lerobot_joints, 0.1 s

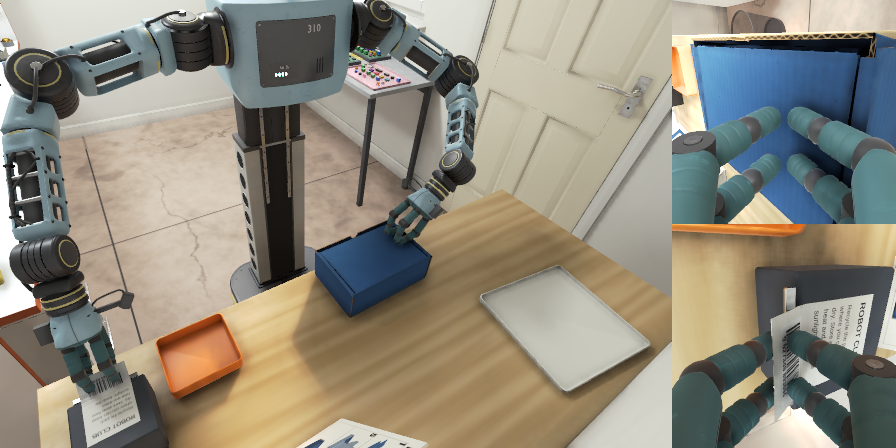R joints 82 79 -119 73 114 -25 -22, 498 -565 870, 50 2 -87, 86 4 50, 0, tips 19 -6 131, 19 10 131, -19 10 131, -19 -7 131. L joints 50 52 -78 93 111 -46 -72, 446 104 878, 1 -72 -69, -3 69 -72, 3, tips 19 10 131, 19 -10 131, -19 -10 131, -19 10 131. Torso joints 773. Base. Camera 951 -404 1513, -63 41 -66, 50 86 5
{"right_j1.pos": 81.7, "right_j2.pos": 78.8, "right_j3.pos": -119.2, "right_j4.pos": 72.6, "right_j5.pos": 114.3, "right_j6.pos": -25.0, "right_j7.pos": -22.4, "right_grip.pos": 0, "right_thumb_x.pos": 18.6, "right_thumb_y.pos": -6.4, "right_thumb_z.pos": 131.3, "right_index_x.pos": 18.6, "right_index_y.pos": 10.0, "right_index_z.pos": 131.4, "right_middle_x.pos": -18.6, "right_middle_y.pos": 9.8, "right_middle_z.pos": 131.2, "right_ring_x.pos": -18.6, "right_ring_y.pos": -7.3, "right_ring_z.pos": 131.3, "left_j1.pos": 49.6, "left_j2.pos": 52.4, "left_j3.pos": -78.5, "left_j4.pos": 93.1, "left_j5.pos": 111.0, "left_j6.pos": -46.1, "left_j7.pos": -71.9, "left_grip.pos": 3, "left_thumb_x.pos": 18.7, "left_thumb_y.pos": 9.9, "left_thumb_z.pos": 130.8, "left_index_x.pos": 18.6, "left_index_y.pos": -9.6, "left_index_z.pos": 131.0, "left_middle_x.pos": -18.6, "left_middle_y.pos": -9.7, "left_middle_z.pos": 130.6, "left_ring_x.pos": -18.6, "left_ring_y.pos": 10.1, "left_ring_z.pos": 131.3, "t1.pos": 772.7, "forward.pos": 0.0, "left.pos": 0.0, "turn_left.pos": 0.0}

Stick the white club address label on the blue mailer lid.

{"right_j1.pos": 83.5, "right_j2.pos": 79.7, "right_j3.pos": -119.0, "right_j4.pos": 73.8, "right_j5.pos": 111.8, "right_j6.pos": -26.8, "right_j7.pos": -20.5, "right_grip.pos": 0, "right_thumb_x.pos": 18.6, "right_thumb_y.pos": -2.2, "right_thumb_z.pos": 128.6, "right_index_x.pos": 18.6, "right_index_y.pos": 0.1, "right_index_z.pos": 126.5, "right_middle_x.pos": -18.6, "right_middle_y.pos": -2.8, "right_middle_z.pos": 126.2, "right_ring_x.pos": -18.6, "right_ring_y.pos": 0.9, "right_ring_z.pos": 127.1, "left_j1.pos": 49.6, "left_j2.pos": 52.3, "left_j3.pos": -78.5, "left_j4.pos": 92.7, "left_j5.pos": 111.1, "left_j6.pos": -46.3, "left_j7.pos": -72.0, "left_grip.pos": 3, "left_thumb_x.pos": 18.7, "left_thumb_y.pos": 9.7, "left_thumb_z.pos": 130.8, "left_index_x.pos": 18.6, "left_index_y.pos": -10.2, "left_index_z.pos": 131.2, "left_middle_x.pos": -18.6, "left_middle_y.pos": -10.1, "left_middle_z.pos": 130.7, "left_ring_x.pos": -18.6, "left_ring_y.pos": 22.9, "left_ring_z.pos": 135.0, "t1.pos": 772.4, "forward.pos": 0.2, "left.pos": 0.0, "turn_left.pos": 0.0}
